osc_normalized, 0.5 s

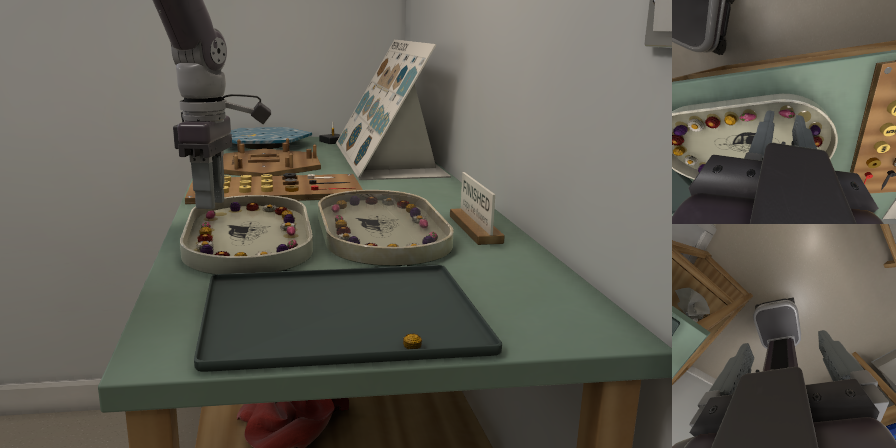R 333 -106 234, 0 0 -100, 0 -100 0, 94. L 69 631 44, 0 1 -100, -25 97 1, 29. Base. Camera 708 -193 304, -43 86 -28, 89 45 -1

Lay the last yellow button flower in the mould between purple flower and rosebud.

[0.000, 0.000, 0.000, 0.000, 0.000, 0.000, -1.00, 0.462, -0.279, 0.060, 0.002, 0.011, -0.362, 0.39, 0.000, 0.000, 0.000]
